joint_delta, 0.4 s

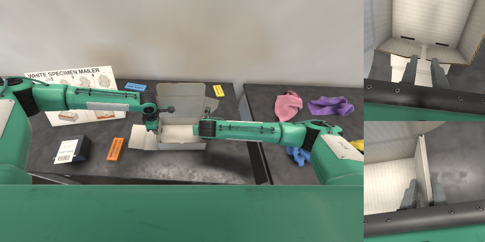R joints 54 35 -91 114 25 -83 83, 519 -113 840, 49 -6 -87, 2 -100 7, 24. L joints 80 36 -107 109 74 -71 -12, 499 134 882, 1 0 -100, -100 -1 0, 25. Torso joints 718. Base. Head 0 55. Camera 124 0 1498, 57 0 -82, 0 -100 0

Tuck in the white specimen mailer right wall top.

R504507497503505515509489 L493497495494495504499501 T498 E500500
